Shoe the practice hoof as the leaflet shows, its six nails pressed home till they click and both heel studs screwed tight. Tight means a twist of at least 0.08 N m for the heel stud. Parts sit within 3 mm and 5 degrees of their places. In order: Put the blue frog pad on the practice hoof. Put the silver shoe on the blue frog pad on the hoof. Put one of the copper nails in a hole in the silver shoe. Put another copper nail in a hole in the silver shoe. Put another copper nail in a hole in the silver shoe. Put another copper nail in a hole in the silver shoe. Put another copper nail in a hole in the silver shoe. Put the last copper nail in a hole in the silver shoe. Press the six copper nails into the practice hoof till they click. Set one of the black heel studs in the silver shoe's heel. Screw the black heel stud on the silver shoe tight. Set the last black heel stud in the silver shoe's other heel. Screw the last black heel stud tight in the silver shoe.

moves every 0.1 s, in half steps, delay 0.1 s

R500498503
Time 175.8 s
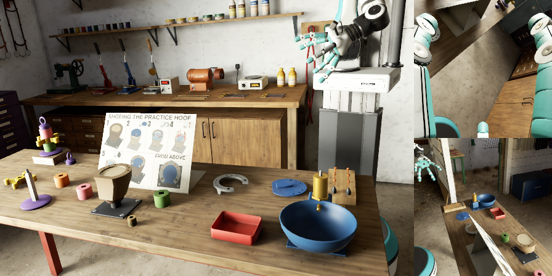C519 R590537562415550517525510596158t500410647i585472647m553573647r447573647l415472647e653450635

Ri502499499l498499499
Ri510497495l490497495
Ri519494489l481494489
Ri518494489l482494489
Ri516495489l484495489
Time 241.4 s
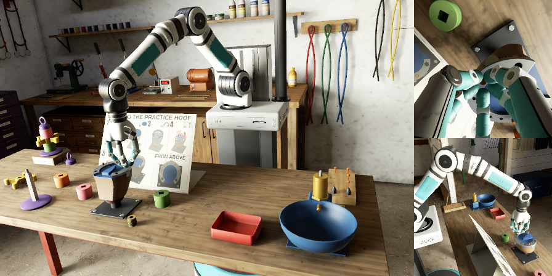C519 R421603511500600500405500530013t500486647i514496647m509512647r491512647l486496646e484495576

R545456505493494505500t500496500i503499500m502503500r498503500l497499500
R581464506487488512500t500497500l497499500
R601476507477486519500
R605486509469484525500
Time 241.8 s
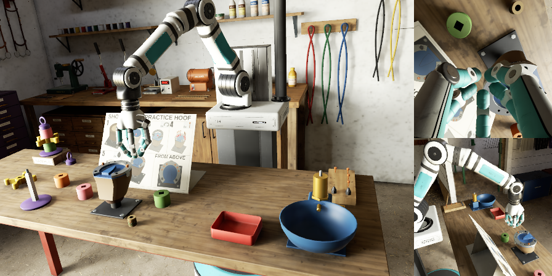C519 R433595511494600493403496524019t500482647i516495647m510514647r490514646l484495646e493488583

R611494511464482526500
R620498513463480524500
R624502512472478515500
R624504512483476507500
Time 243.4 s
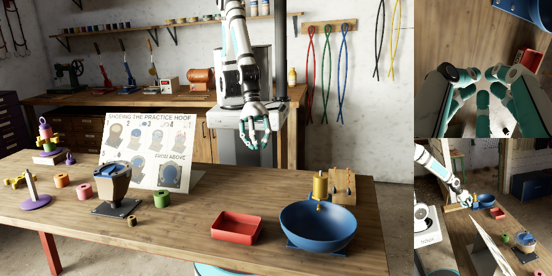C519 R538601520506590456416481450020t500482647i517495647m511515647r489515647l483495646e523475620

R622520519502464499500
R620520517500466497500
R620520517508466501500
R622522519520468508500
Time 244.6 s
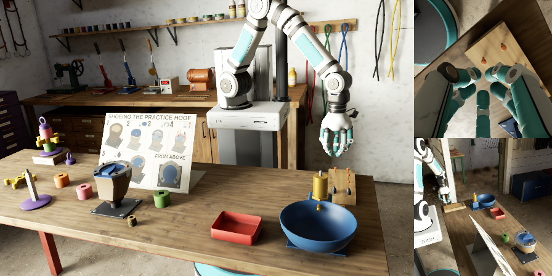C519 R606618531500600500461500408020t500482647i517495647m511515647r489515647l483495646e553486586

R501500502
hold
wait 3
R496498501
hold
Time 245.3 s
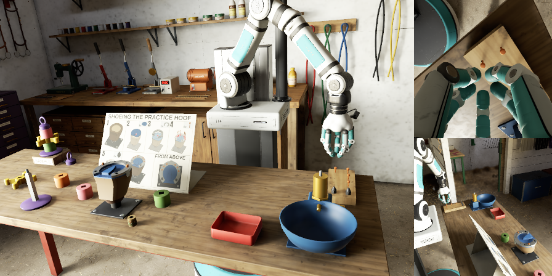C519 R607618531500600500461500408020t500482647i517495647m511515647r489515647l483495646e554487585

hold
R498502501
R498520501500498500500
R498538501
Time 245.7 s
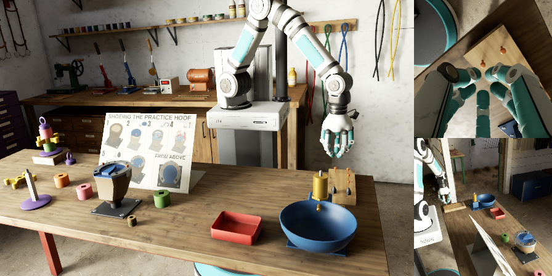C519 R607619530500600500461500408020t500482647i517495647m511515647r489515647l483495646e554487585

R498548501
R498550501
R498544501
R497532502
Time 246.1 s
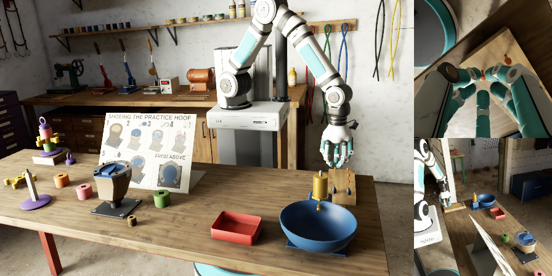C519 R607630530500600500462500408020t500482647i517495647m511515647r489515647l483495646e558491580

R498516501
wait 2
Rt500502500i498501500m499498500r501499500l501500500
Rt500505500i495502500m497495500r503496500l504501500
Rt500505500i495502500
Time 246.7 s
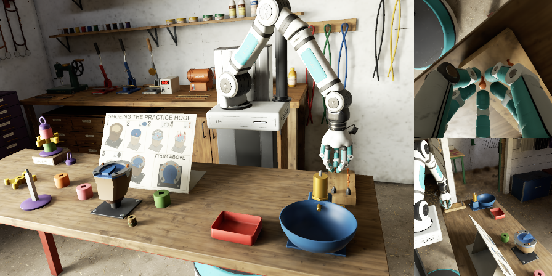C519 R607633530500600500462500408019t500483647i517495647m510514647r489515647l483495646e560493578

Rt500505500i494502500m496495500r503496500l505502500
Rt500505500i494502499m496495499r503495500l505502500
Rt500505500i494502499m496495499r503496500l505502500
Ri492502501m495493501r504495499l506502499
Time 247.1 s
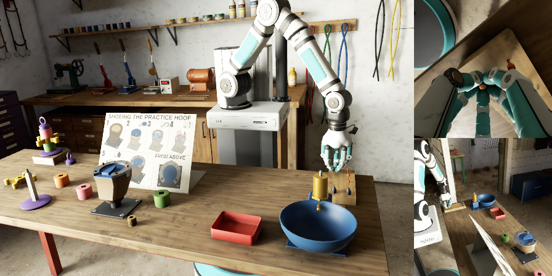C519 R607633530500600500462500408008t500488647i511497648m507510648r492511647l488496647e560493578

Rt500503498i493502500m498496498r502497498l503501498
Rt500506496i492502494m494492493r505493495l508502495
Rt500509494i487504489m491489489r508489492l512504492
hold
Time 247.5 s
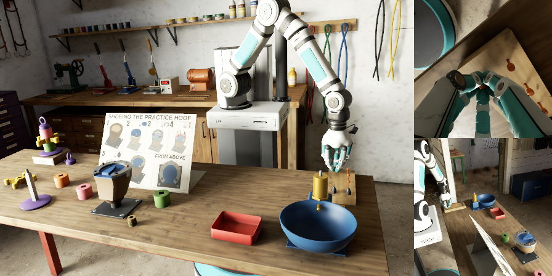C519 R607633530500600500462500408005t500490647i509497650m506508649r493509648l489497647e560493578

Ri488504491m492489491
Rt500508496i489504492r507490493
hold
hold
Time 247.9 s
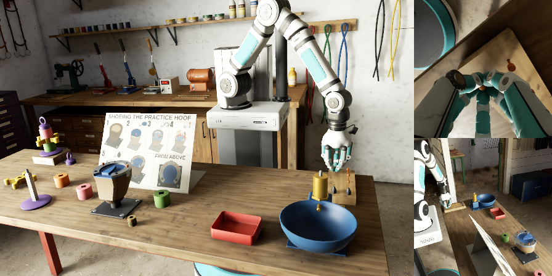C519 R607633530500600500462500408004t500490647i509497647m506508647r494509647l490497647e560493578

R498476501
R496456501
R479448498497504500500
R458448493495508496500
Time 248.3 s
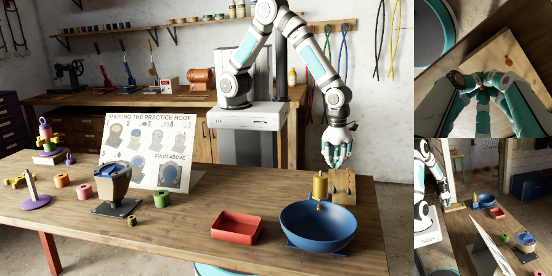C519 R606628530500600500462500408004t500490647i509497647m506508647r494509647l490497647e558491581

R425448487486514488500
R398450484476520480500
R384452485465524476500
R382456486460526475500
